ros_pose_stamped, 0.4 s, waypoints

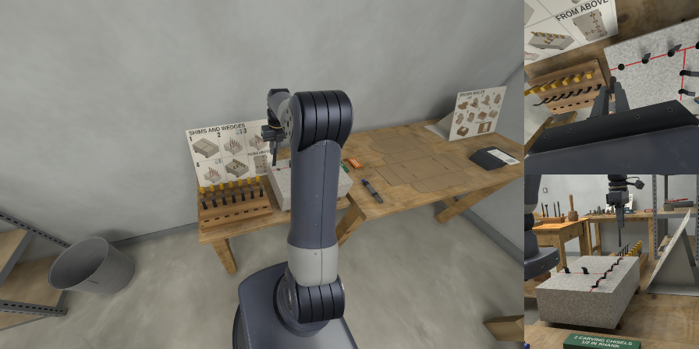R 570 -81 210, 0 2 -100, 0 -100 -2, 14. Base. Camera 18 131 699, 65 -18 -74, -27 -96 0
pose: {position: {x: 0.5704, y: -0.0812, z: 0.2095}, orientation: {x: -1.000, y: -0.001, z: 0.000, w: 0.008}}
gripper: {position: 0.0135}
base: {forward: 0.0000, left: 0.0000, turn_left: 0.000}

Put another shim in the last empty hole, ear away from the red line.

pose: {position: {x: 0.5814, y: -0.1087, z: 0.2071}, orientation: {x: -1.000, y: -0.001, z: -0.002, w: 0.002}}
gripper: {position: 0.0000}
base: {forward: -0.0001, left: -0.0001, turn_left: 0.000}
